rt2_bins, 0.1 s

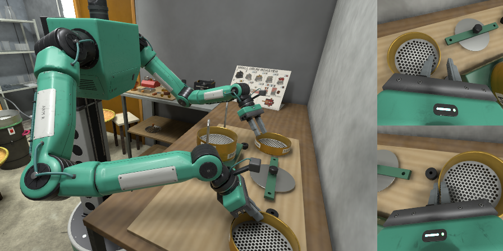R 715 -403 47, 68 8 -72, 12 -99 0, 5. L 758 6 101, 51 -48 -72, -69 -73 0, 34. Base. Camera 610 -815 467, -19 89 -41, 98 22 3

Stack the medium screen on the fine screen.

0 129 132 139 128 128 128 255 128 128 128 128 128 128 177 128 128 128
